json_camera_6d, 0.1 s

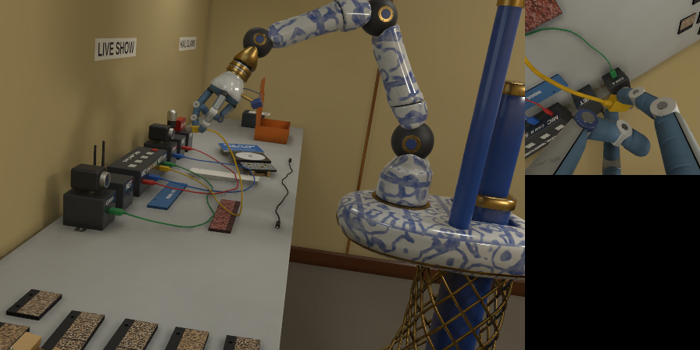R -146 -118 1269, -54 84 -8, -63 -46 -62, 24, tips 0 29 102, 14 6 148, -14 6 147. Base. Camera 508, 12 -96 -27
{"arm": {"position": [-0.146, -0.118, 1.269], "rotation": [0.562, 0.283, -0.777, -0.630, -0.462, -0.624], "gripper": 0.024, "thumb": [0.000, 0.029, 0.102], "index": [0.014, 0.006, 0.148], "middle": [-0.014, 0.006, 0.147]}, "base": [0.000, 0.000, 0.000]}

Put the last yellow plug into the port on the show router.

{"arm": {"position": [-0.180, -0.103, 1.309], "rotation": [0.418, 0.298, -0.858, -0.696, -0.502, -0.513], "gripper": 0.009, "thumb": [0.000, 0.029, 0.102], "index": [0.005, 0.005, 0.144], "middle": [-0.005, 0.005, 0.144]}, "base": [0.000, 0.000, 0.000]}
